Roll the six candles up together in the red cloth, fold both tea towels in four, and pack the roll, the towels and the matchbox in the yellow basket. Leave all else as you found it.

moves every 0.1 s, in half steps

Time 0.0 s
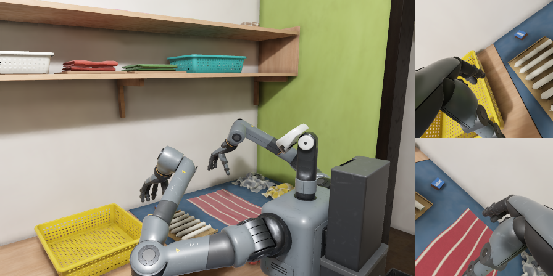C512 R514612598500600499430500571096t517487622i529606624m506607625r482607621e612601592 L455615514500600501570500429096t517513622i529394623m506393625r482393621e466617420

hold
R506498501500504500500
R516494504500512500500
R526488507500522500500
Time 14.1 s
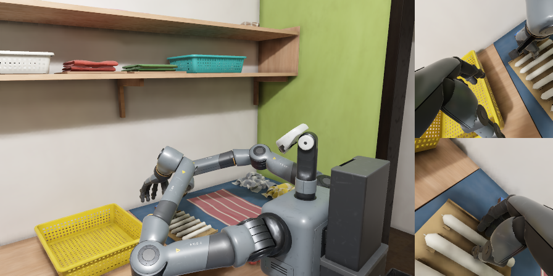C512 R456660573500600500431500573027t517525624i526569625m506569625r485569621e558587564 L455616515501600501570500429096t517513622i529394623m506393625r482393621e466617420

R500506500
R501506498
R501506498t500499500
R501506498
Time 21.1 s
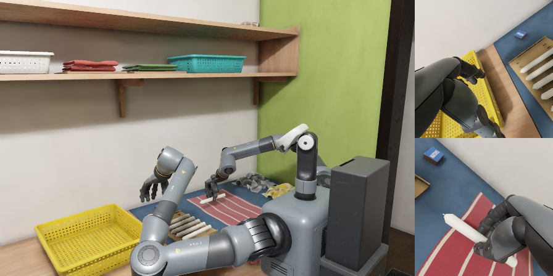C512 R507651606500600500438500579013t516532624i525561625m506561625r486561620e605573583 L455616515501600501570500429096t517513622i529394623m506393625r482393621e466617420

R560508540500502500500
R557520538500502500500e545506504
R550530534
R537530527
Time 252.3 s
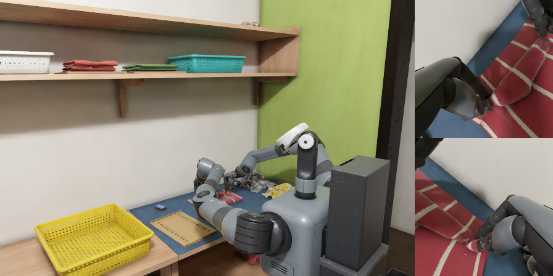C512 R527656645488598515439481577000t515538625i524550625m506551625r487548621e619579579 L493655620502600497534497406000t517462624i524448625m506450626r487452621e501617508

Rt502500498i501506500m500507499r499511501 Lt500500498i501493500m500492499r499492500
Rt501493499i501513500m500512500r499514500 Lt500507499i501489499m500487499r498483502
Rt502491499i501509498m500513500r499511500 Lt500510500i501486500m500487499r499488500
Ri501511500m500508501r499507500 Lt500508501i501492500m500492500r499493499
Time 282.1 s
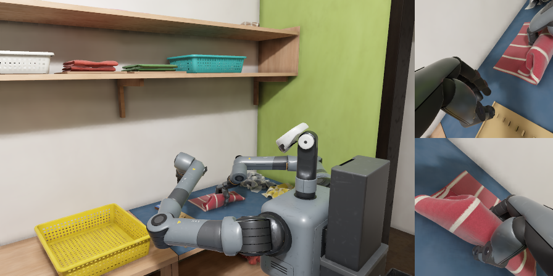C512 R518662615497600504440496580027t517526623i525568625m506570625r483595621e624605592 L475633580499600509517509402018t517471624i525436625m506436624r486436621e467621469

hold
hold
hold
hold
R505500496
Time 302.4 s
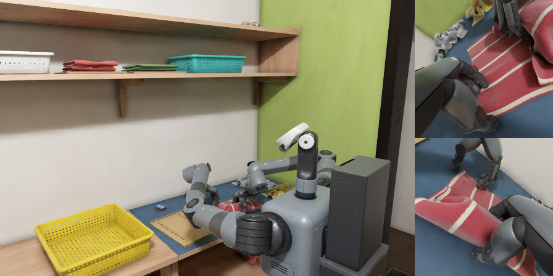C512 R539662587497600504451495587030t516524624i526569625m506571625r483595621e638600588 L502662607499600506425503434052t516488624i527419625m506419625r484419621e493622503

L500510500498500499500
L500510500496500500500
L499510502496500500500t502499500
L499510502496500500500
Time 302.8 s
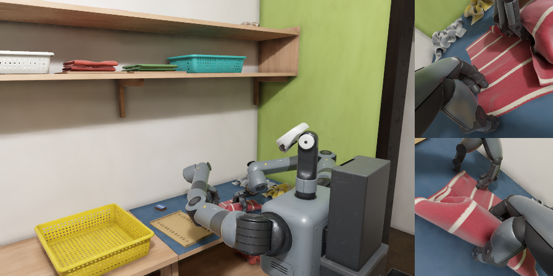C512 R539662587497600504451495587030t516524624i526569625m506571625r483595621e638600588 L502662607498600504425501434052t517488624i527419625m506419625r484419621e495621504

hold
hold
Lt500499499
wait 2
Lt499501500
Li500499501
L498510499
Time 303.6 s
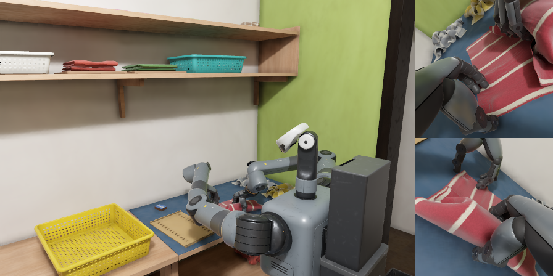C512 R539662587497600504451495587030t516524624i526569625m506571625r483595621e638600588 L502662607499600503425501434051t517487623i527420625m506419625r484419621e496620505

L498510499500500500500
Li500498500
hold
hold
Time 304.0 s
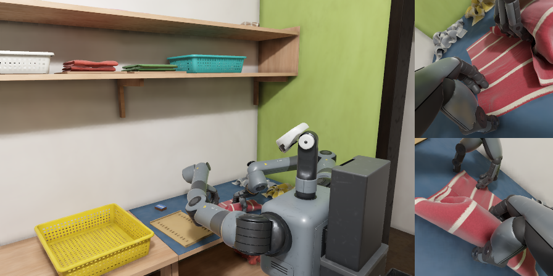C512 R539662587497600504451495587030t516524624i526569625m506571625r483595621e638600588 L502662607500600504425502434052t517487623i527420625m506419625r484419621e495621505

L501510503t500495500i500505500m500505500r500505500
L503510504
L503510504i500505500m500505500r500505500
L503510504t500495500i500505500m500505500r500505500
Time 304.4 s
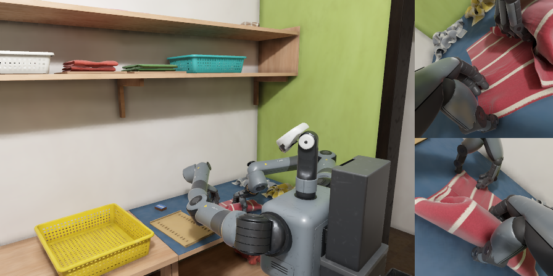C512 R539662587497600504451495587030t517523624i526569625m506571625r483595621e638600588 L502662607500600504425502434046t517486623i526422625m506423625r485423621e496620505

L504510505i499505500m500505500r500505500
L504510505t500495500i500505500m500505500r500505500
L503510506i499505500m500505500r500505500
L502510505t501495500i500505500m500505500r500504500
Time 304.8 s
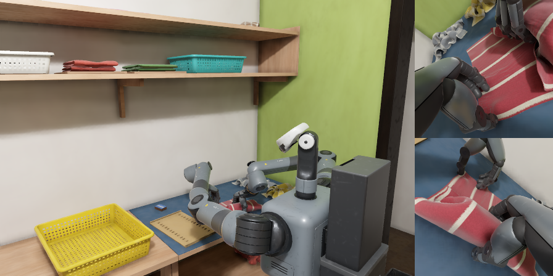C512 R539662587497600504451495587030t516523624i526569625m506571625r483595621e638600588 L504662608500600504425502434039t516485624i526428625m506430625r485430621e498620506

L502510505t501494500i500505500m500505500r500504500
L502510505t501494500i500505500m500505500r500504500
L503510506500498500500t500494500i500505500m500505500r500504500
L503512506t500493500i499505500m500505500r500504500
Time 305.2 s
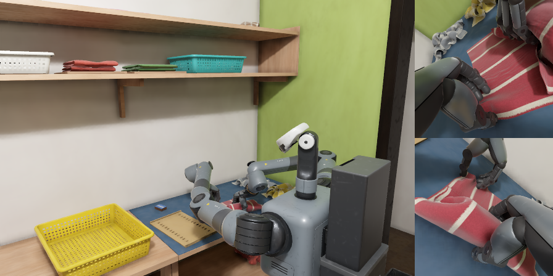C512 R539662587497600504451495587030t516523624i526569625m506571625r483595621e638600588 L504662609499600504425502434031t516483624i525433625m506436625r486435621e499619507

L503512506t500492500i499506500m500505500r500504500
L503512506t501491500i499506500m500505500r500504500
L503512506t501490500i499506500m500505500r500505500
L503512506t501489499i499507499m500505500r500505500
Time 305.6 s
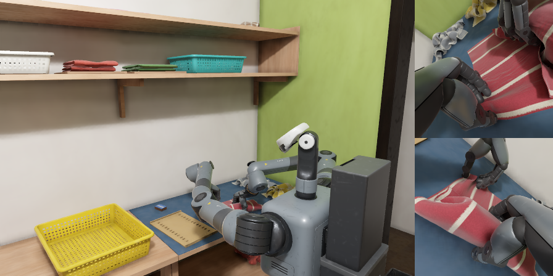C512 R539662587497600504451495587030t517523624i526569625m506571625r483595621e638600588 L506662610499600503425502434024t516481625i525438625m506443625r486440621e500618508

L503512506t501488499i499507499m500505500r500505500
L505512507t501487499i499507500m500506500r500505500
Li500505500m500506500r500505500
Lt500486499i499506500m500506500r500505500
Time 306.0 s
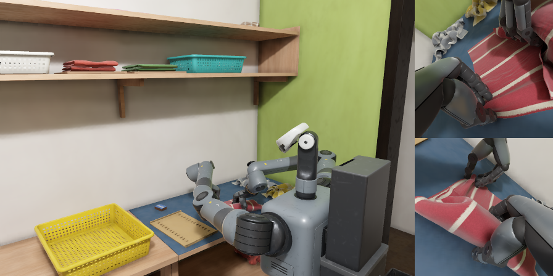C512 R539662587497600504451495587030t516523624i526569625m506571625r483595621e637600588 L506662610499600503425501434014t516478625i524446625m506449625r487446621e502618509

Lt501485499i499506499r500505500
Lt501484498r500505500
Lt501483498m500501499
Lt500483498
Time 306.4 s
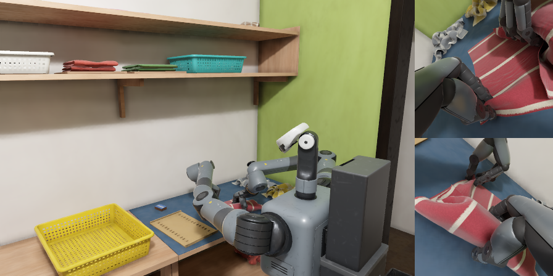C512 R539662587497600504451495587030t516523624i526569625m506571625r483595621e638600588 L506662610498600503425501434006t516474626i524452624m506452626r487452621e502618509

Lt500487498
Lt501482496i500504499m500503499
Lt502477494i499507498m500504498
Lt502474493i499507497m500505498
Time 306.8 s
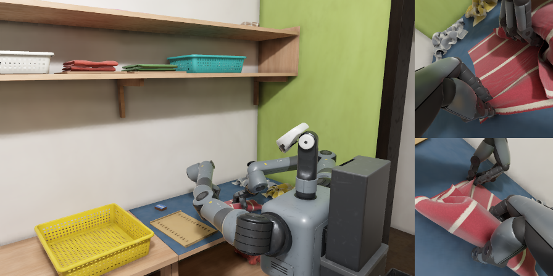C512 R539662587497600504451495587030t516523624i526569625m506571625r483595621e638600588 L506662611498600503425501434001t516471626i523454623m506452625r487452621e502618509

hold
Lt502476493
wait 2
L501512503
L501510503
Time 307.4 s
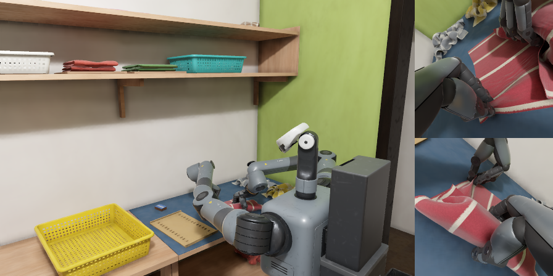C512 R539662587497600504451495587030t517523624i526569625m506571625r483595621e638600588 L506662611499600504425501434000t516470626i523455623m506452625r487452621e502618509

L501508503
hold
Lm500504498
hold
hold
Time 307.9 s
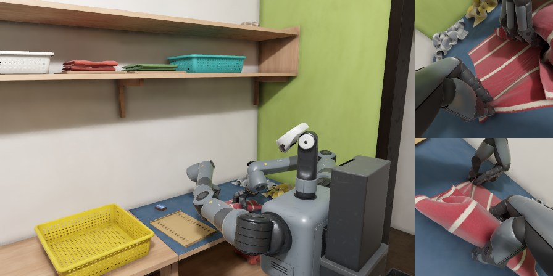C512 R539662587497600504451495587031t517523624i526569625m506571625r483595621e638600588 L506662611499600504425502434000t516469626i523455623m506453624r487452621e502618509

L501506498
L504502497
L504498497
L505494496
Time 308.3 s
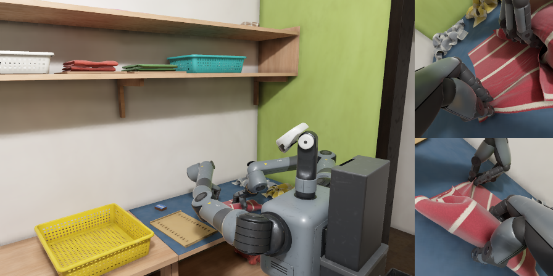C512 R539662587497600504451495587031t517523624i526569625m506571625r483595621e638600588 L507661611499600504425502434000t516469626i523454623m506453624r487452621e501618508

L505492496
L502492496
L502494496
hold
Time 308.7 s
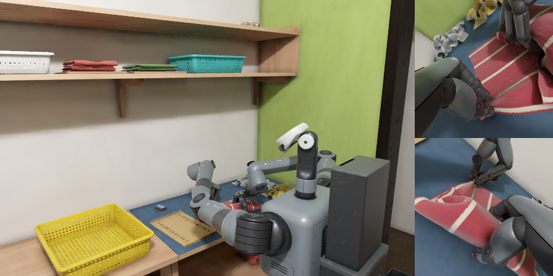C512 R539662587497600504451495587031t517522624i526569625m506571625r483595621e638599588 L507660610499600504425502434000t516469626i523454623m506453625r487452621e499619507

hold
L500500500
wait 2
R502500496t500500499i500501500m500501500
R504500493t500493500i501508500m500507500r500497500
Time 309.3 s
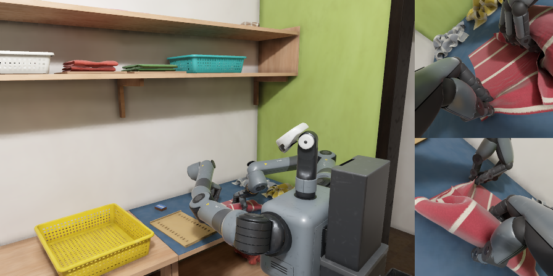C512 R539662587497600504451495587031t517523624i526569625m506572625r483595621e638599588 L507660610499600504425502434000t516469626i523454623m506453625r487452621e499619507

R504500493498500499500t500485500i501516500m500514500r501494500
R504500493t500484500i502517500m500514500r501493500
R504500493t500487500i501511500
R504500493t500491499r500498500
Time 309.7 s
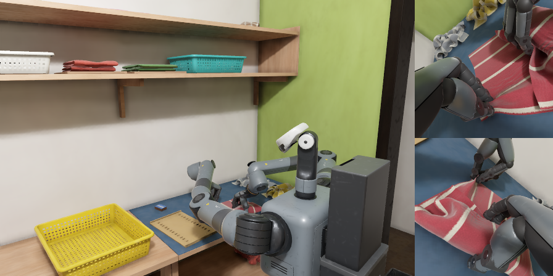C512 R540662585498600503451496587064t517507624i527587625m506587625r484589621e638599588 L507660610499600504425502434000t516469626i523454623m506453625r487452621e499619507

R504500493498500499500
R504500493t500499500
R504500493t500502500
R504500493t500503501
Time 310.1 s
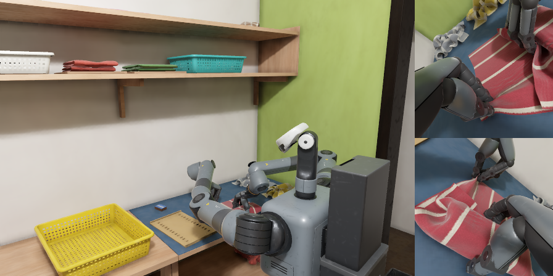C512 R541662584498600503451497587068t517503623i527588625m506587625r484589621e638599587 L507660610499600504425502434000t516469626i523454623m506453625r487452621e499619507

R503500495498500499500t500503500r500499500
hold
hold
Rr500499500
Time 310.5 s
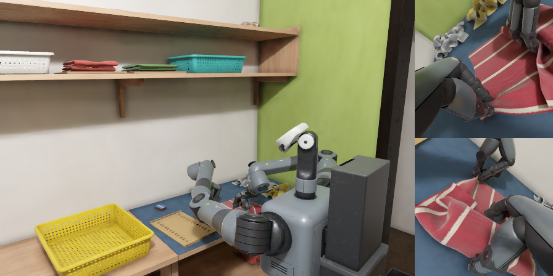C512 R541662583499600502451498587065t517506623i527588625m506588625r484588621e639599587 L507660610499600504425502434000t516469626i523454623m506453625r487452621e499619507

hold
hold
hold
hold
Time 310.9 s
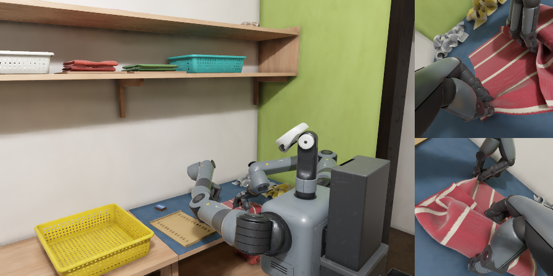C512 R541662583499600502451498587065t517506623i527588625m506588625r484588621e638599587 L507660610499600504425502434000t516469626i523454623m506453625r487452621e499619507

Rr500501500
Rt500494500i501506500m500506500r499506500
Rt500493500i501507500m500507500r499507500
Rt500494500
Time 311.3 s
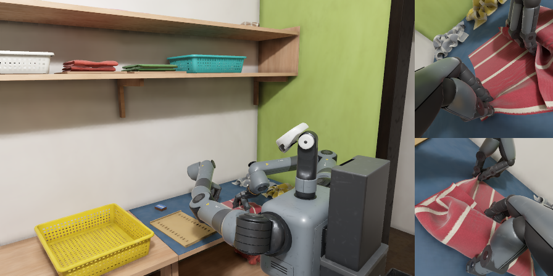C512 R541662583499600502451498587075t517501623i528593625m506592625r483593621e638599587 L507660610499600504425502434000t516469626i523454623m506453625r487452621e499619507

hold
hold
Rm500501500
hold
R499500502
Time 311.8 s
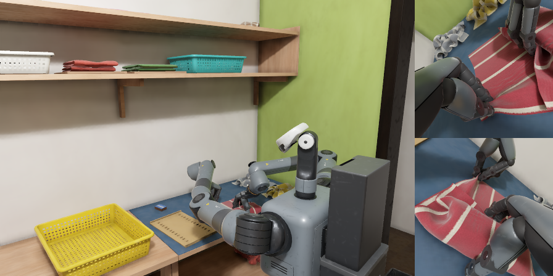C512 R541662583499600502451498587080t516499623i528595625m506595625r483595621e638599587 L507660610499600504425502434000t516469626i523454623m506453625r487452621e499619507

hold
hold
hold
hold
hold
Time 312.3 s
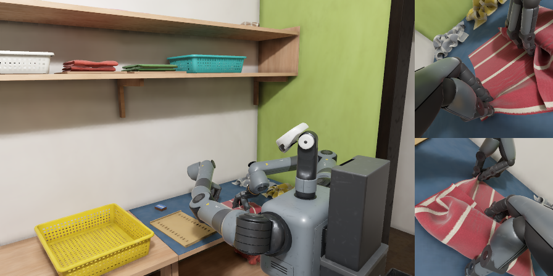C512 R541662583499600502451498587080t516499623i528595625m506595625r483595621e638599587 L507660610499600504425502434000t516469626i523454623m506453625r487452621e499619507

R498498504t500497500i500503500m500503500r500503500
R496498507t500492500i501506501m500508500r499508500
R496500507m500508500
R496500507i500504500
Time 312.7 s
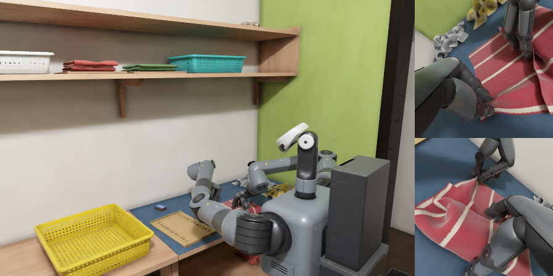C512 R540662584499600502451498587091t516493623i528600625m506601625r483601621e638599588 L507660610499600504425502434000t516469626i523454623m506453625r487452621e499619507

Ri500503500r500502500
Rr500501500
hold
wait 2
R499500502t501496498i501505498m500504499r500504500
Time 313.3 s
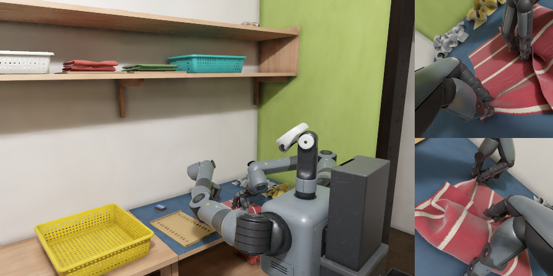C512 R540662585499600502451498587096t516491623i529602625m506604625r482604621e638599588 L507660610499600504425502434000t516469626i523454623m506453625r487452621e499619507

R497500505t501491496i501511495m500509497r499509497
R496500507i501509495m500508497
R497500505
hold
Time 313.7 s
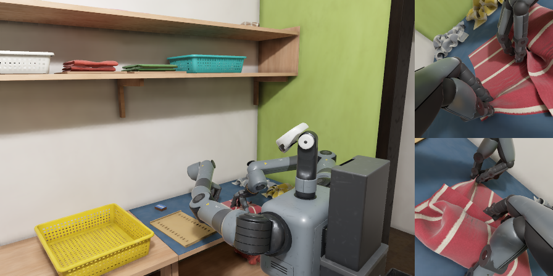C512 R539662586499600502451498587096t517483619i529607623m506612622r482612619e638600588 L507660610499600504425502434000t516469626i523454623m506453625r487452621e499619507

hold
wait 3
R499492502
R498484504
R498476504
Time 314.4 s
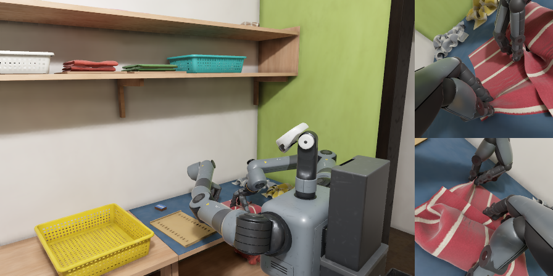C512 R539660587499600502451498587096t517482619i529607623m506612622r481612618e638599588 L507660610499600504425502434000t516469626i523454623m506453625r487452621e499619507

R496472503
R498470504
R499468502
R500468504
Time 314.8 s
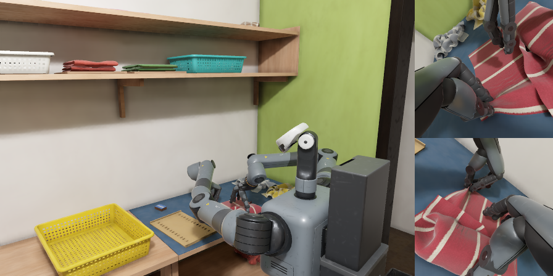C512 R539653588499600502451498587096t517482619i529607623m506612622r481612618e638597587 L507660610499600504425502434000t516469626i523454623m506453625r487452621e499619507

R502470505500502500500
R504476514500508500500
R507482520500512500500
R509486525500514500500
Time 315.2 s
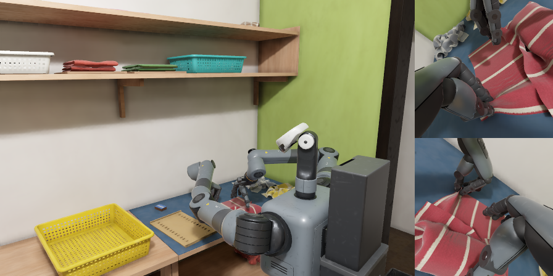C512 R540648591499600502457498590096t517482619i529607623m506612622r481613618e639596586 L507660610499600504425502434000t516469626i523454623m506453625r487452621e499619507

R510488528500514500500
R512488527500514500500
R512488527500516500500
R511490526500516500500
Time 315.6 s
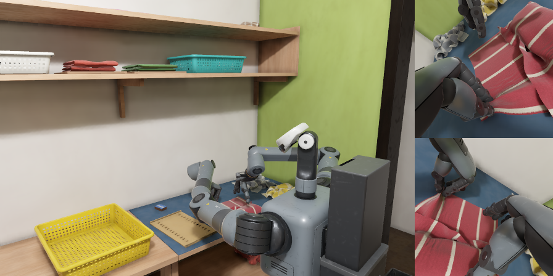C512 R542646597499600502468498595096t517482619i529608623m506612622r481613618e640595586 L507660610499600504425502434000t516469626i523454623m506453625r487452621e499619507

R509490525501514498500
R509492521501512498500
R506494515500508500500
R502496508500504500500
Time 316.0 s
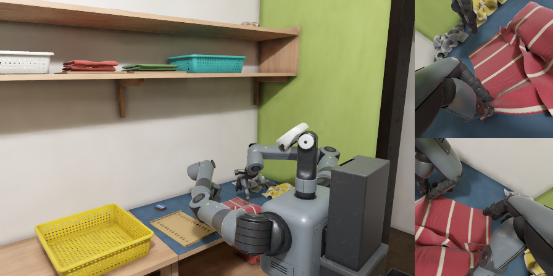C512 R544644602499600502475498597096t517482619i529608623m506612622r481613618e640595586 L507660610499600504425502434000t516469626i523454623m506453625r487452621e499619507

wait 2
Ri501506497
Ri501505497
Rt500502501i500502499m500498501r500499500
Rt500504503i500499501m500496502r500497501
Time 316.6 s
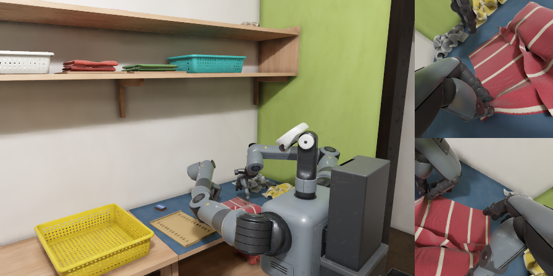C512 R544644602500600502475498597096t517482619i529608622m506612622r481612618e640595586 L507660610499600504425502434000t516469626i523454623m506453625r487452621e499619507

Rt500505503i500498501m500495503r500496502
Rr500496503
Rm500498501
hold
Rr500499500
